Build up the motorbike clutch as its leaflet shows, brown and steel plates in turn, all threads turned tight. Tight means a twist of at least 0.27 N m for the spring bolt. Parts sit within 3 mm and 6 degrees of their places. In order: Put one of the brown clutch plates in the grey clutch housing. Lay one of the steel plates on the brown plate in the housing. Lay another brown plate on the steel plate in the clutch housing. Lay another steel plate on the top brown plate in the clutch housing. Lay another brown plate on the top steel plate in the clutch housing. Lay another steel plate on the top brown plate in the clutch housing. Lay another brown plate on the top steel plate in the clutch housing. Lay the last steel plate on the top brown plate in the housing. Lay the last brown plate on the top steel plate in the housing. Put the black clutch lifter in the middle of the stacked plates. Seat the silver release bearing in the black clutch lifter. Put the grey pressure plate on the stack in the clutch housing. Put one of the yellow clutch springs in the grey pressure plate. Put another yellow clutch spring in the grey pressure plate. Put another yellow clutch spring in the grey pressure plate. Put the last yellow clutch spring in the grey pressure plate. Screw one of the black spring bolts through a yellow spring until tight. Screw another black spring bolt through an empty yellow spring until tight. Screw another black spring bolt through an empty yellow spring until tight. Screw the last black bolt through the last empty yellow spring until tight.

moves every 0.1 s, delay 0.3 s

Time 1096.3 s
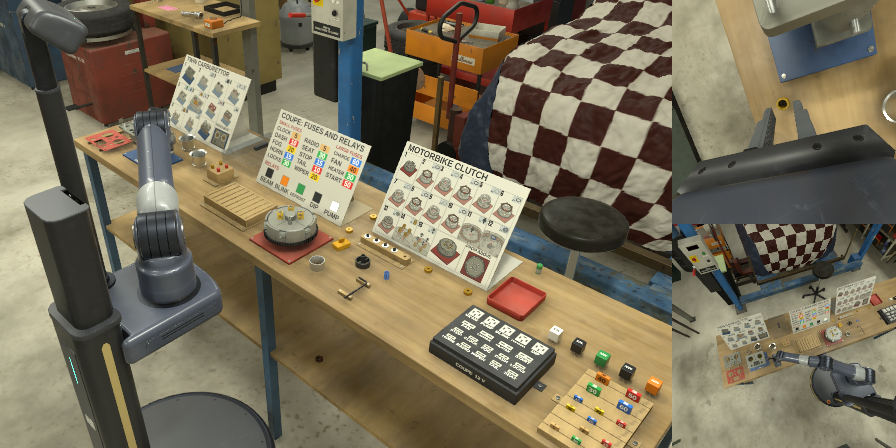C532 R344766752476594524570500572028e376682659

hold
hold
hold
hold
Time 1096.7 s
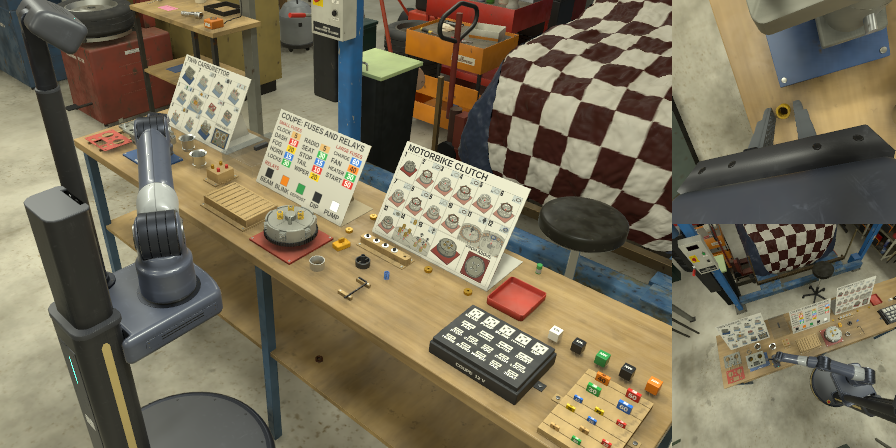C532 R343770753476594524569500572028e375687660

hold
R501499498
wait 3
R500498499500500500472
hold
hold
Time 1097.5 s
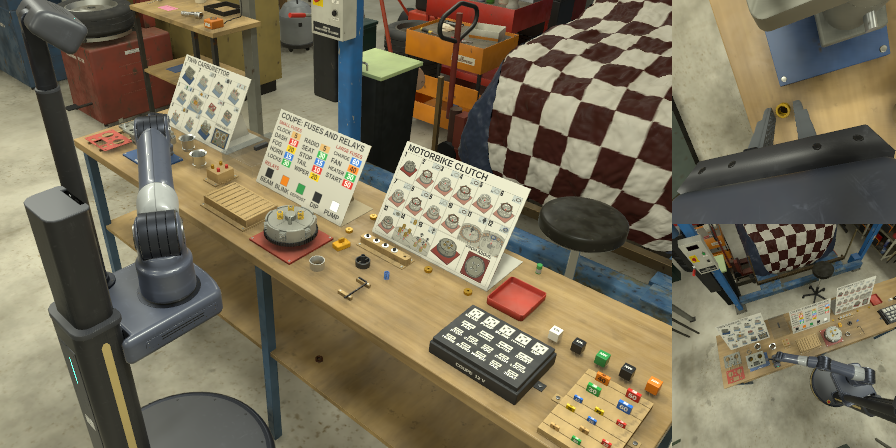C532 R343770753476594524570500572028e375686660

hold
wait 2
R504487496
R507474492
R509466490
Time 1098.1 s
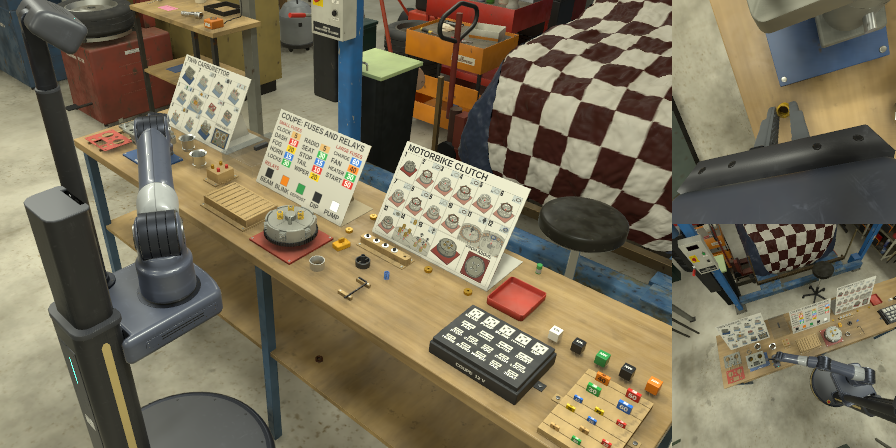C532 R343770753476594524570500572018e375686660

R510467489
R517467484500501500500
R525470478499503500500
R536478469499506500500
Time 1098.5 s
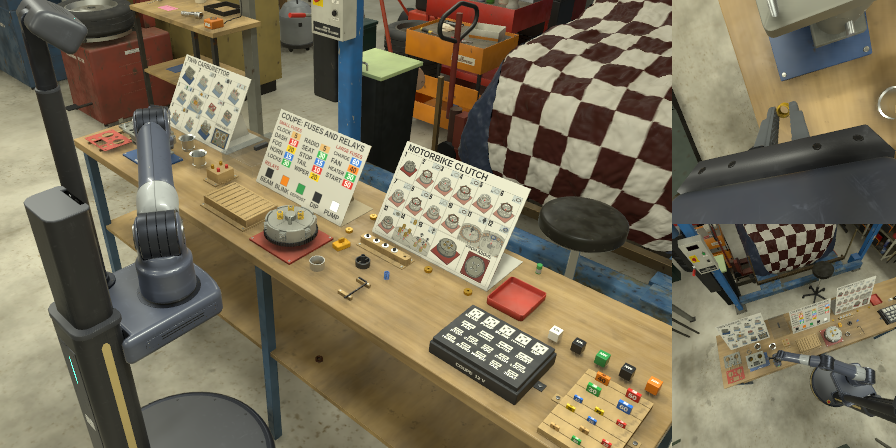C532 R346761750475594524570500572018e377678657

R543490462500508500500
R548494458500509500500
R548495458499509500500
R548495458499509499500
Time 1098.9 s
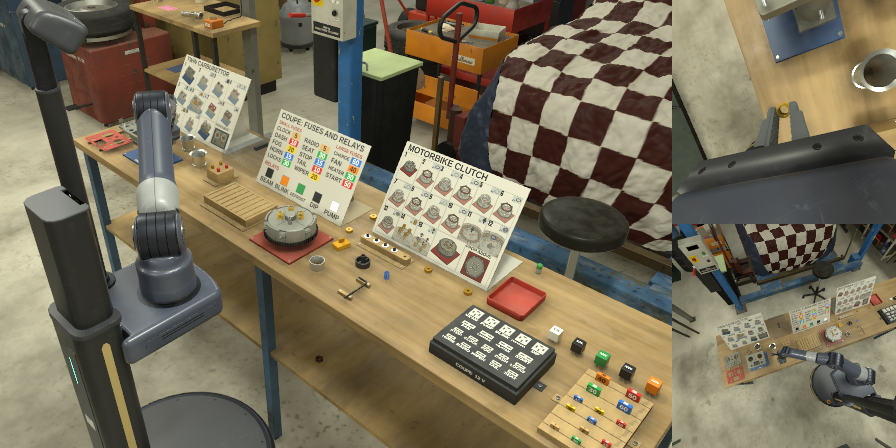C532 R356749741476594525573500568018e383662648

R548495459499508499500
R548495459500508500500
R548496459500509500500
R548495458499509499500
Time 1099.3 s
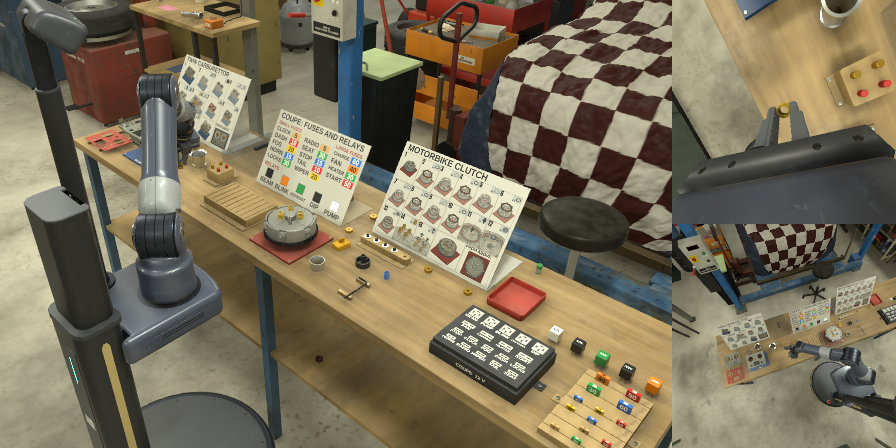C532 R378746723480594528582500558018e392646634

R547495459499509499500
R548495459499509500500
R548495459500509500500
R549495459500509499500
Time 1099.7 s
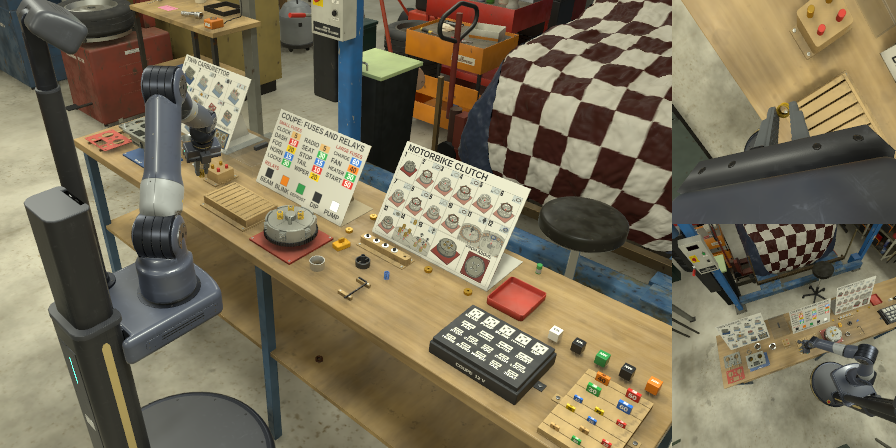C532 R399744705484594530588500547018e400637620

R548495460499508499500
R548495459499508500500
R548496459499509500500
R549496459500509499500
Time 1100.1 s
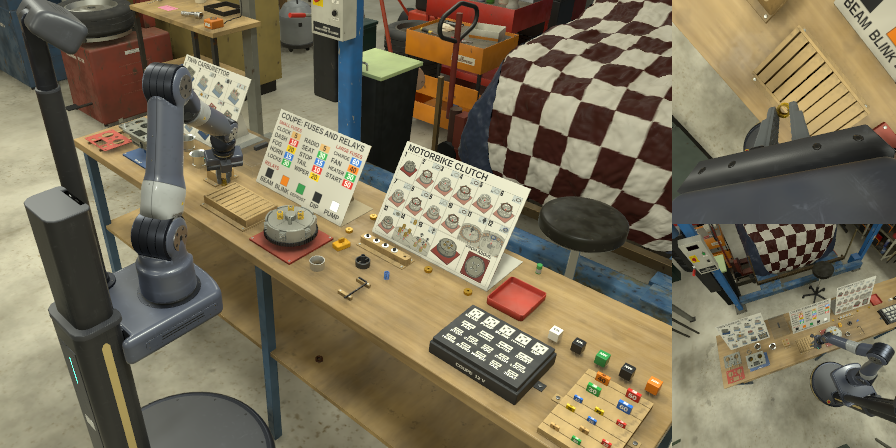C532 R420742687488594533594500534018e406631607

R548495460500509499500
R549495459499509499500
R549495459499509500500
R549495459499509500500
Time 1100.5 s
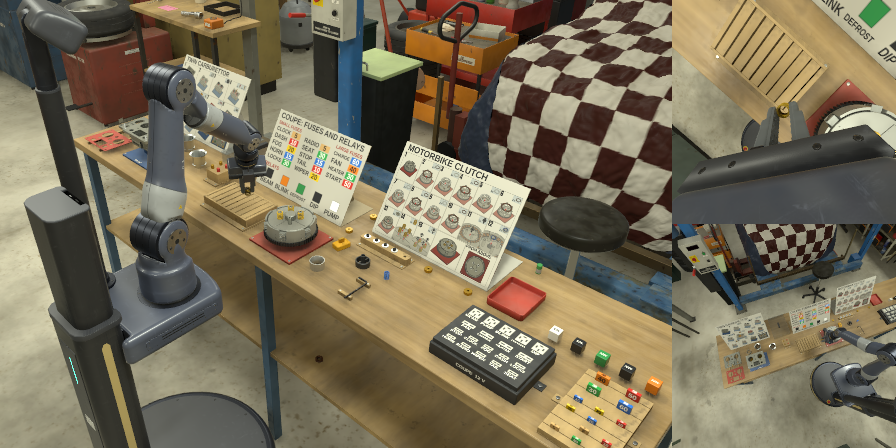C532 R441740669492594534598500521018e410628597

R546497461499508499500
R535505471499506499500
R521511484
R510509494500501499500
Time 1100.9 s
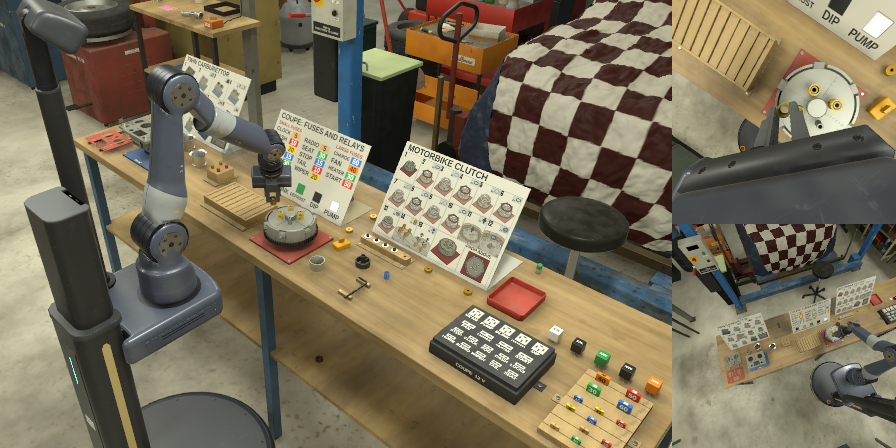C532 R462738651497594534600501508018e413628591

R503503499500501500500
hold
hold
hold
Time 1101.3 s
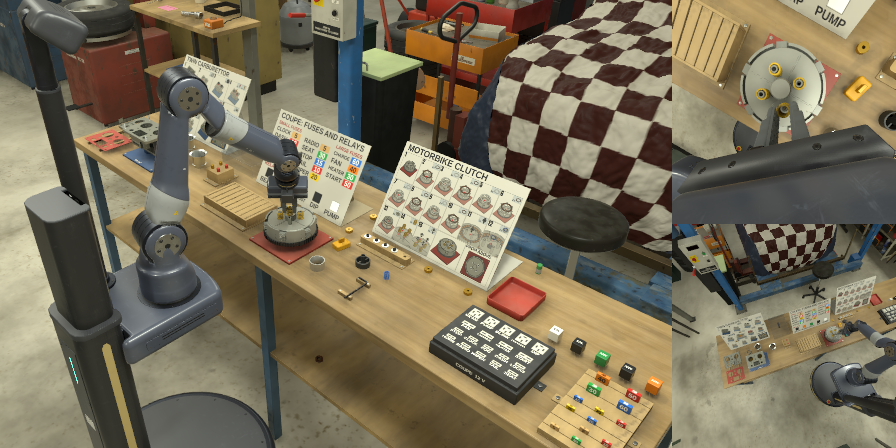C532 R472741643499594534600500502018e419629590

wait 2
R499500500
hold
R500500500
hold
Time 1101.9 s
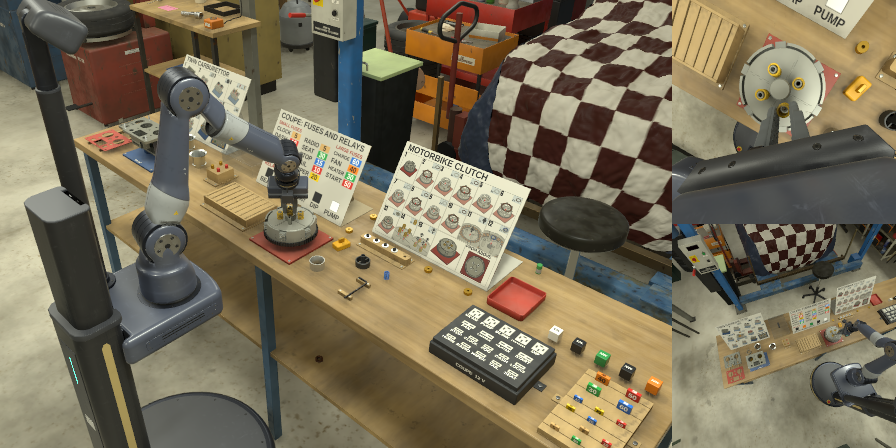C532 R472741643499594534600500502018e419629590

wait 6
R499501499
R499503499500500499500
R499504499
R499504499
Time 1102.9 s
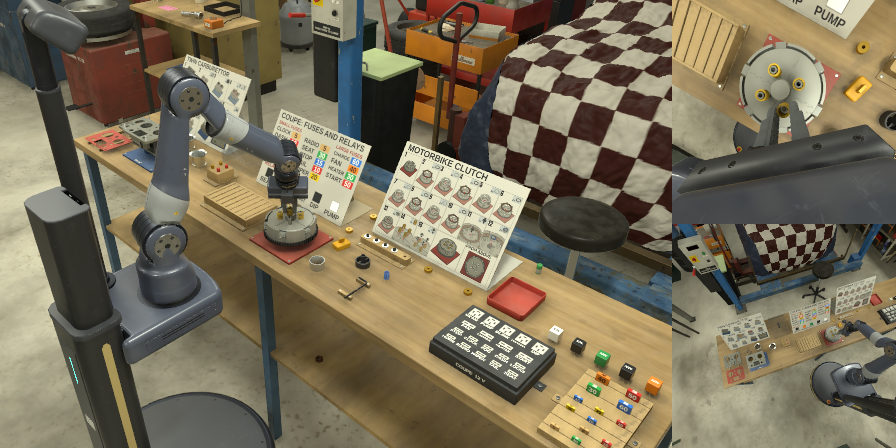C532 R472742643499594534600500502018e419629591

R500505499
R500505499
R500505499
R500504499
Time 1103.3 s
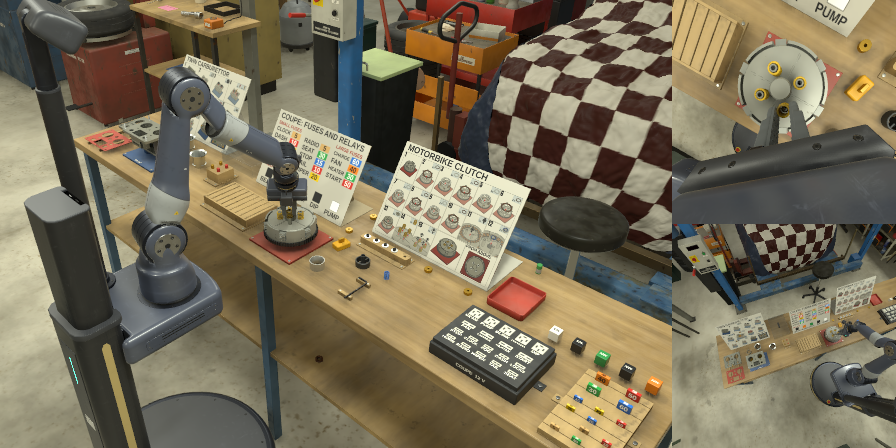C532 R472744643500594534600499502018e419629591

R500505499
R500505500
R500505500
R500505499
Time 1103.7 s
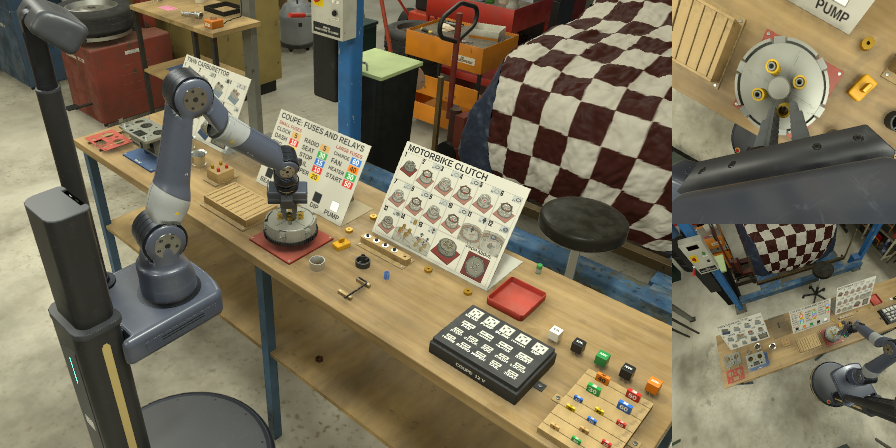C532 R472746643500594534600500502018e421630592

R500505499
R500504500
R500503500
hold
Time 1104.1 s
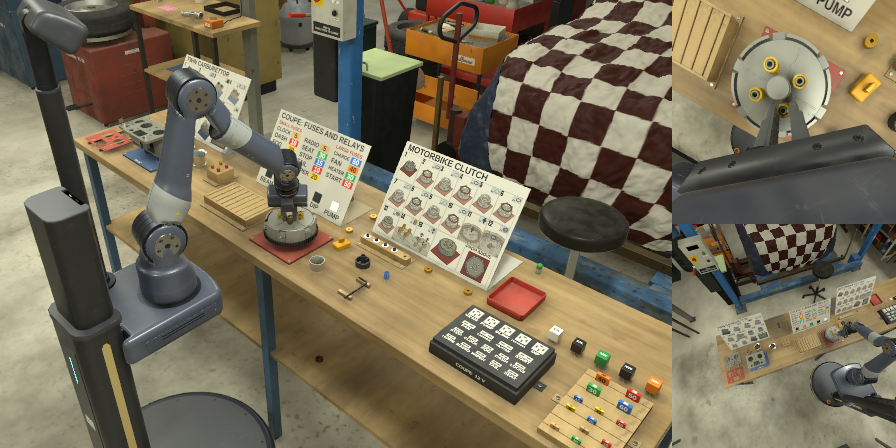C532 R472748642500594534600500502018e423631593

hold
R500500500
hold
hold
hold
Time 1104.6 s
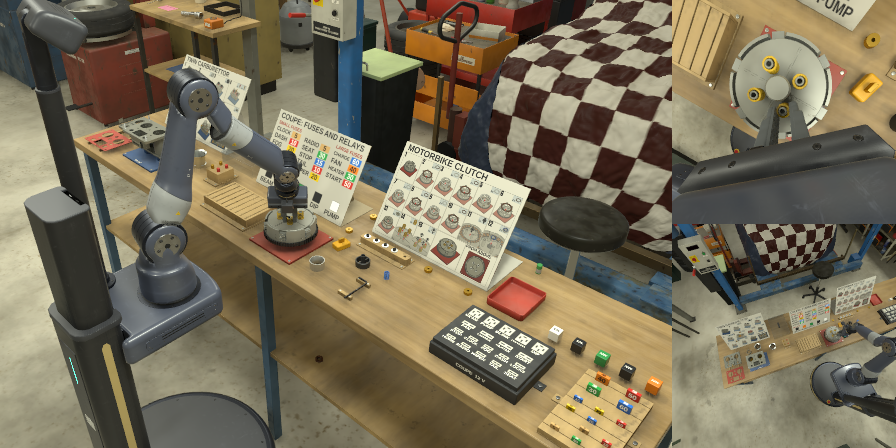C532 R472749643500594534600500502018e423631593

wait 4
R500500500500500500510
R500500500500500500508
hold
hold
hold
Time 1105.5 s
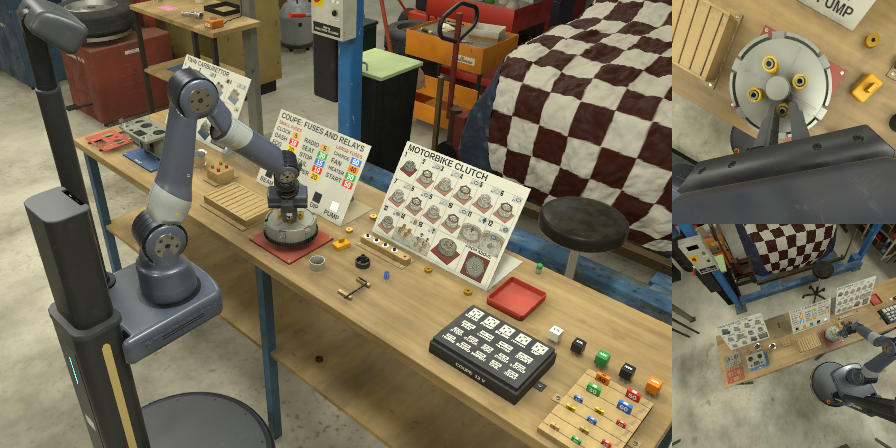C532 R472749643500594534600500502021e423631593

hold
R500487499
R504476499500502501497
R521477499497508502500
R539484501493515504500
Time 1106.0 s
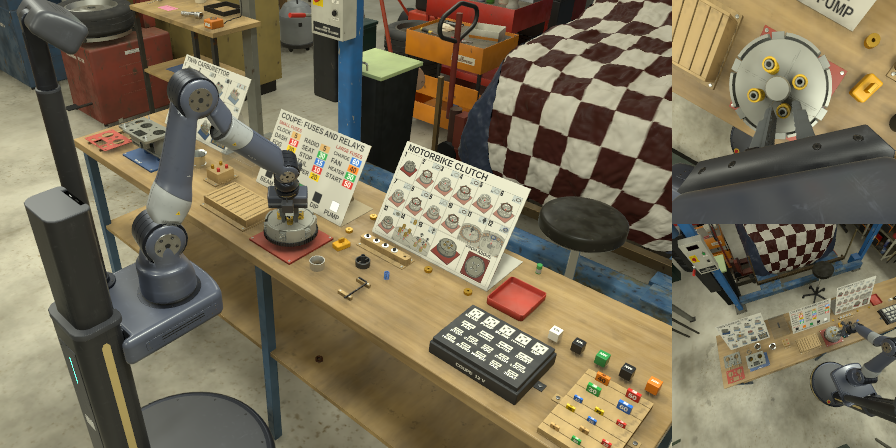C532 R472749643500594533600500502026e423631593

R549491502491518506500
R550495501491519505500
R544498500493517503500
R535499501494514502500
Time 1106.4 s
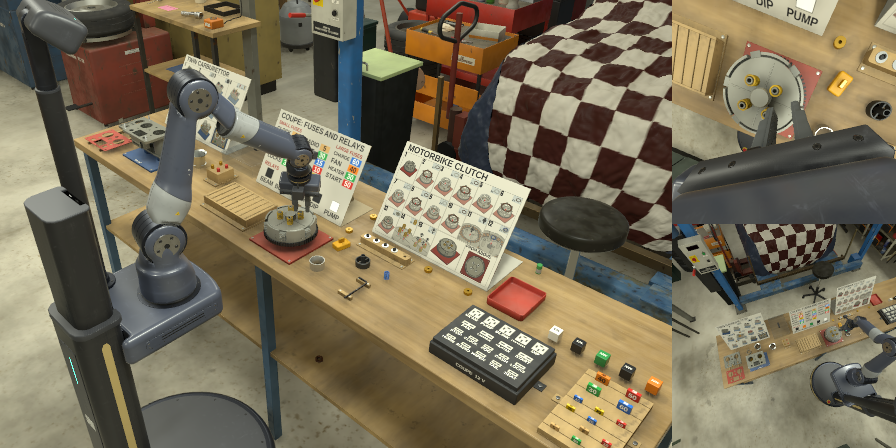C532 R484740643500596527599504486023e424631593

R534502501494514502500
R538506501494515502500
R543514501493516502500
R544521501493517502500
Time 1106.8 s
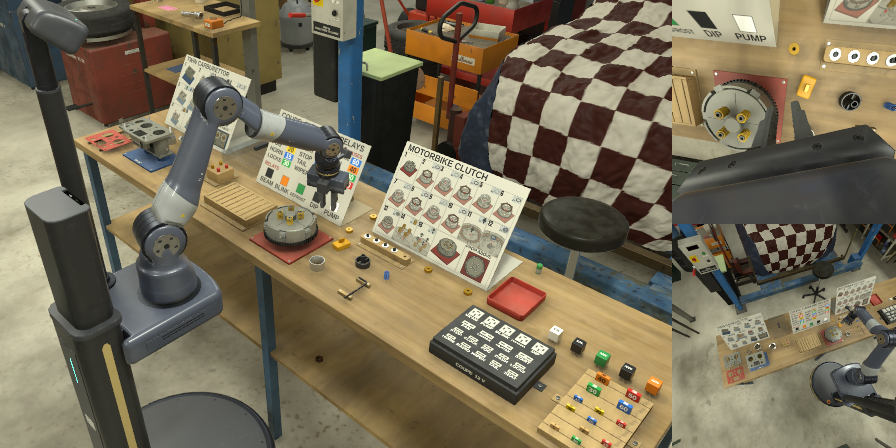C532 R500739643500599517593506464023e436637599

R541529501493516501500
R534534500494514500500
R521533500496509500500
R509528500
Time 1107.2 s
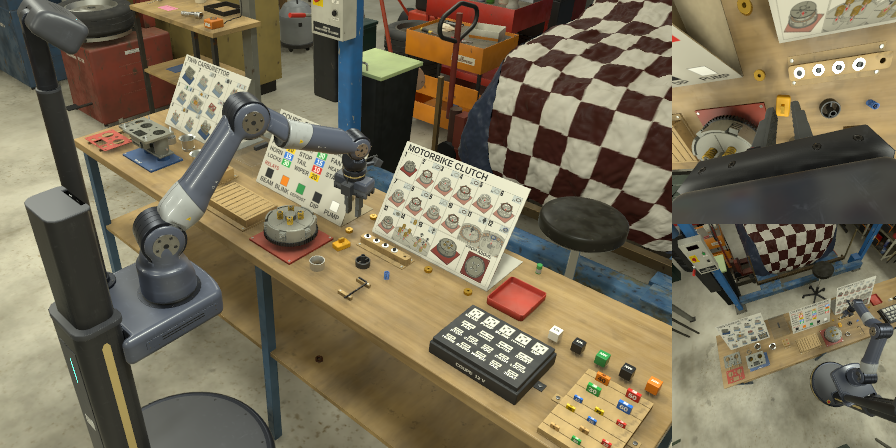C532 R521747644500600505579503439023e451649605

R502516500500501499500
hold
hold
hold
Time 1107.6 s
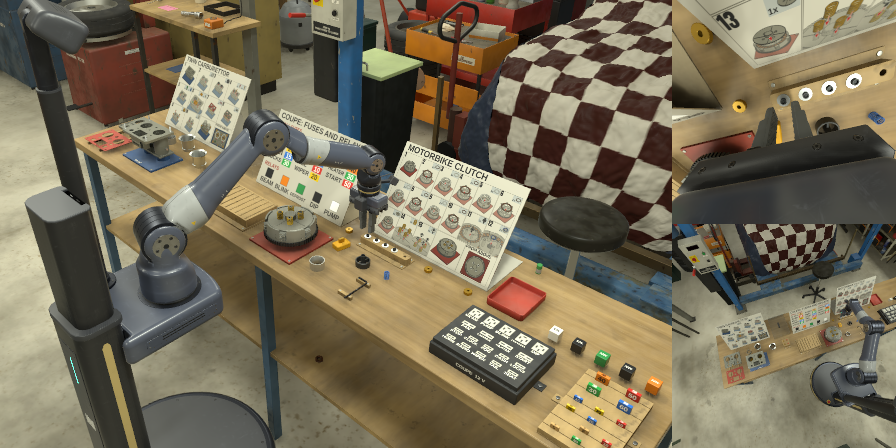C532 R529761644499600500572501430023e461663610

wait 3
R498499499
hold
R499499499
hold
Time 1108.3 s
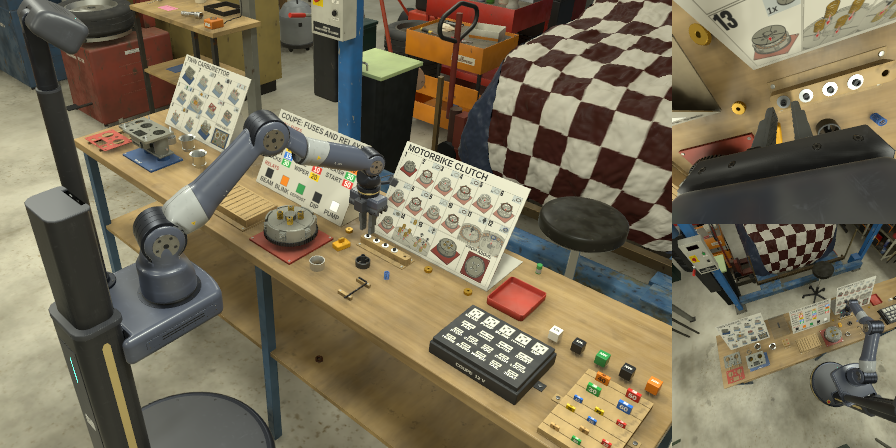C532 R529761644500600500572500430023e462663610

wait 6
R501508500500500500491
R502515501
R501511501
hold
hold
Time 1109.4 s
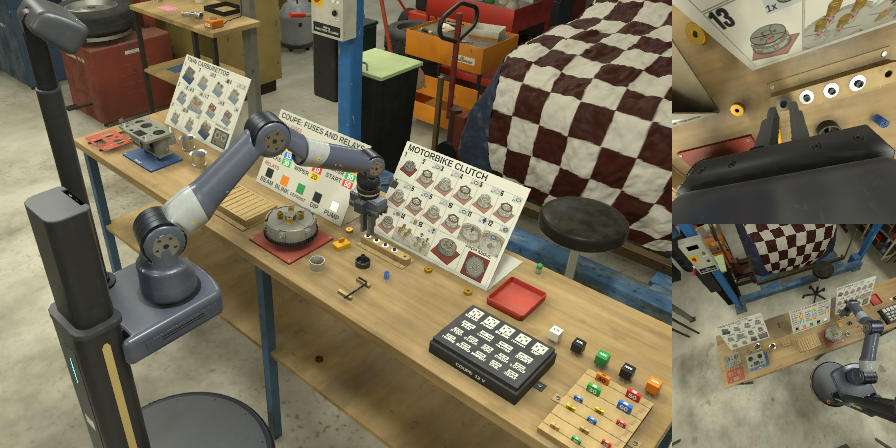C532 R529763645500600500572500430014e462664611

hold
hold
R499500499500500500486
hold
hold
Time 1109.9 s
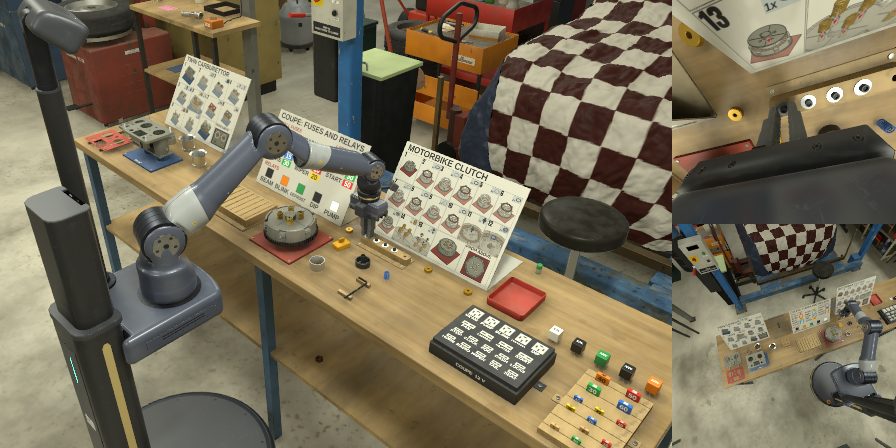C532 R530765645500600500572500430014e463666611

hold
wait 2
R500487499
R499474500
R498466500500498499500
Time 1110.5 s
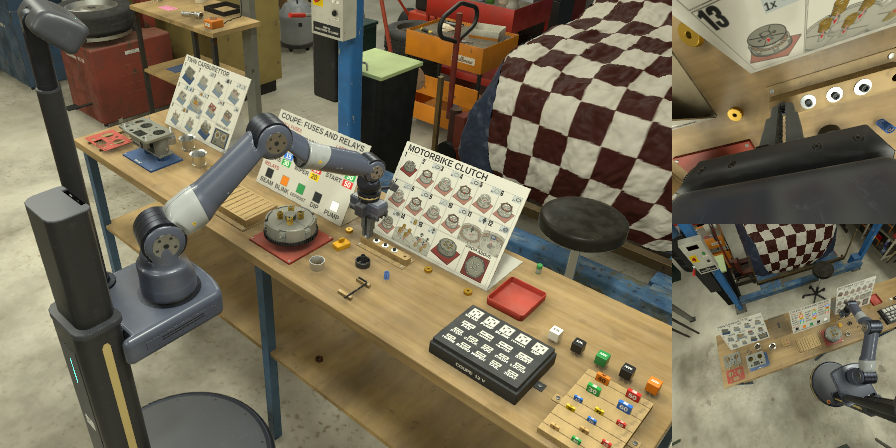C532 R530765645500600500572500430008e463666611

R495465500500494500500
R486470502500483500500
R478478505500470500500
R471485506500461500500
